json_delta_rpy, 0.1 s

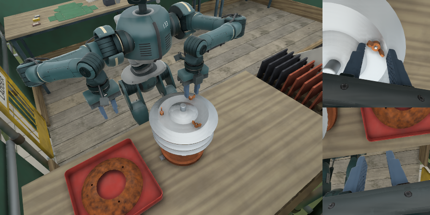R 360 -352 316, 0 0 -100, 7 -100 0, 33. L 435 -26 291, 0 -1 -100, 12 99 -1, 36. Base. Camera 871 -412 829, -60 33 -73, 54 84 -7

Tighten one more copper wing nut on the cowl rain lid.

{"right": {"position": {"x": 13.8, "y": 16.6, "z": 0.0}, "rotation": {"roll": 0.0, "pitch": 0.1, "yaw": 0.8}}, "left": {"position": {"x": -8.1, "y": 11.2, "z": 10.1}, "rotation": {"roll": 0.0, "pitch": -0.1, "yaw": 2.6}, "grip": 0.46}}
